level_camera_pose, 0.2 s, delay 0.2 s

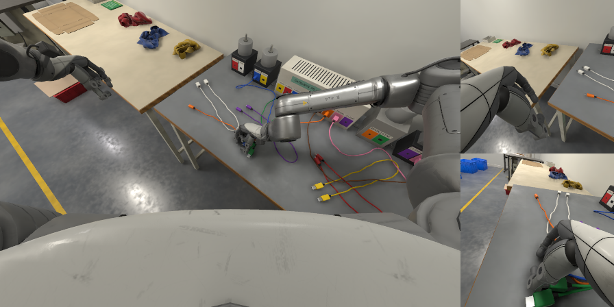R 40 568 337, -36 91 -20, -48 0 88, 10, tips 17 32 122, 18 70 123, 7 47 81, -11 43 72. L -387 343 413, 33 94 9, 26 0 -97, 13, tips 16 -30 122, 18 -71 124, 6 -47 80, -11 -43 71. Base. Head 0 62. Camera 1391, 0 88 47, 100 0 0
R510642334464591480452500588010t500500500i500500500m500500500r500500500 L403586353533594509526500403013t500500500i500500500m500500500r500500500 B500500500 E500500

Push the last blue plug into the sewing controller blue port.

R515642337465591480451500587010t499500500 Lt500501500i500501500
